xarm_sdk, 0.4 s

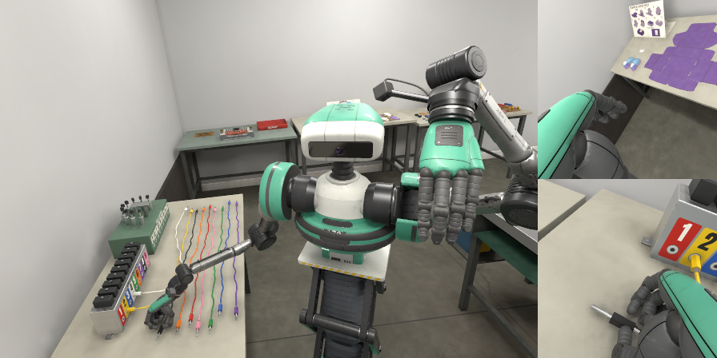R 320 -592 824, 31 16 -94, 44 -90 -1, 7, tips 18 31 106, 18 63 108, 6 43 74, -10 40 66, -21 39 59. L 406 223 1500, 0 0 -100, -100 0 0, 96, tips 15 12 123, 21 -106 124, 4 -106 125, -13 -107 122, -28 -104 102. Base. Camera 887 200 1766, -81 -42 -40, -42 90 -9
right.set_servo_cartesian([319.9, -591.8, 823.5, -179.7, -20.2, 26.2])
right.set_gripper_position(60)
right.move_thumb(17.7, 31.4, 106.1)
right.move_index(17.8, 63.2, 107.5)
right.move_middle(6.3, 43.2, 74.0)
right.move_ring(-10.0, 40.0, 65.8)
right.move_little(-21.5, 39.0, 59.3)
left.set_servo_cartesian([406.4, 222.8, 1500.1, 179.8, 0.0, -89.9])
left.set_gripper_position(850)
left.move_thumb(15.0, 12.0, 123.1)
left.move_index(21.1, -105.7, 124.2)
left.move_middle(4.0, -106.2, 125.3)
left.move_ring(-12.6, -106.9, 121.5)
left.move_little(-28.2, -104.4, 102.2)
base.move(0.0, 0.0, 0.0)

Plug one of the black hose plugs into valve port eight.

right.set_servo_cartesian([304.2, -597.9, 813.6, -179.6, -20.2, 23.6])
right.set_gripper_position(63)
right.move_thumb(17.7, 31.5, 106.1)
right.move_index(17.8, 62.9, 107.5)
right.move_middle(6.3, 43.3, 74.2)
right.move_ring(-10.1, 40.0, 65.8)
right.move_little(-20.9, 39.0, 59.1)
left.set_servo_cartesian([406.3, 222.9, 1500.1, 179.8, 0.0, -89.9])
base.move(0.0, 0.1, 0.0)
